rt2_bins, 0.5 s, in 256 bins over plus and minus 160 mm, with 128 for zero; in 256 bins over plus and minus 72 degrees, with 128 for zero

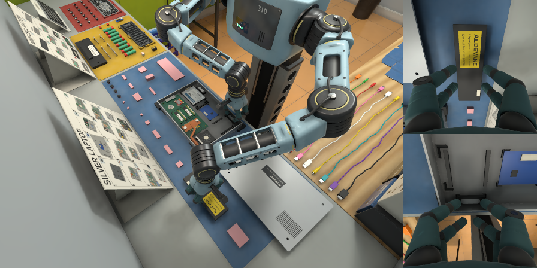R 255 103 36, -9 0 -100, -3 -100 0, 32, tips 19 -23 131, 19 26 131, -19 13 128, -19 -13 128. L 561 282 50, 0 -1 -100, 100 0 0, 45, tips 19 30 131, 19 -31 131, -19 -30 131, -19 31 131. Base. Camera 703 467 750, -33 -44 -84, -78 62 -2

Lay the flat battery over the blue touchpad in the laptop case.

0 128 128 134 128 128 128 160 128 126 129 128 130 129 128 130 128 128 126 128 128 128 116 128 128 128 152 128 128 128 128 128 128 128 128 128 128 128 128 128 128 128
